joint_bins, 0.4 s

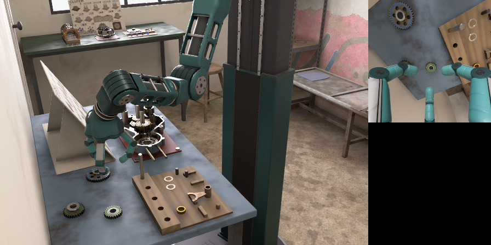R joints -10 23 89 -42 -105 -107, 508 0 928, -1 -1 -100, -22 98 -1, 52, tips 0 -34 139, 30 17 139, -30 17 139. Torso joints 761. Base. Camera 933 766 1451, -61 -67 -43, -73 68 -3

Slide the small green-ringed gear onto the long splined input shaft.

118 140 60 132 168 166 91 128 128 128 128 128 128 128 128 128 128 128 128 128
